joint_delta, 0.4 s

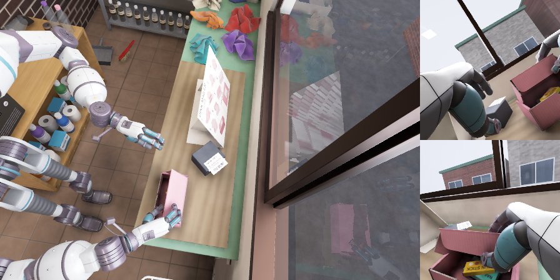R joints 17 21 -14 112 51 -46 18, 637 -44 955, 16 73 -67, 94 9 33, 35, tips 22 32 153, 30 86 154, 6 89 155. L joints -1 54 -27 136 -37 -41 77, 521 201 983, 69 -13 -71, -70 12 -71, 60, tips 21 -18 153, 30 -98 154, 6 -99 154. Torso joints 551. Base. Camera 730 -200 1949, 3 44 -90, 98 16 11

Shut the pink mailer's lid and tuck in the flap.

R499499504514474449551476t501514497i500495499m500492498 L500500500500499501501500t500500500m500500500 B500500500
